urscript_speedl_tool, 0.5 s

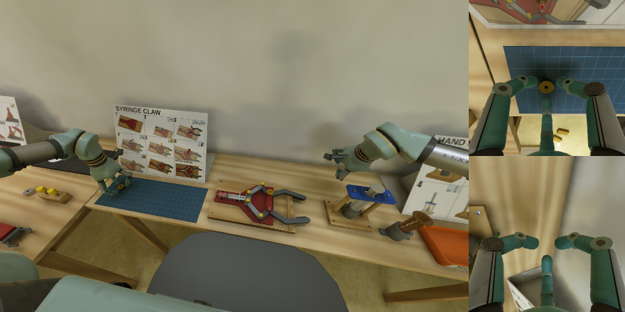R 413 460 401, 16 89 42, 55 -43 71, 29, tips 0 -22 133, 19 11 132, -19 11 133. L -483 559 382, 0 100 0, 94 0 34, 36, tips 0 26 146, 22 -13 147, -22 -12 146. Base. Camera 580, 0 71 71, 100 0 0

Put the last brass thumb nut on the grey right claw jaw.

speedl(in_tool([0.000, 0.000, 0.000, 0.00, 0.00, 0.00]), a=5) # right
rq_move(203) # right
set_thumb([0.000, 0.000, 0.000]) # right
set_index([0.000, 0.000, 0.000]) # right
set_middle([0.000, 0.000, 0.000]) # right
speedl(in_tool([0.000, 0.001, 0.007, 0.00, 0.00, 0.00]), a=5) # left
rq_move(204) # left
set_thumb([0.000, -0.008, 0.000]) # left
set_index([-0.009, 0.005, 0.000]) # left
set_middle([0.009, 0.002, 0.000]) # left
set_base([0.000, 0.000, 0.000])
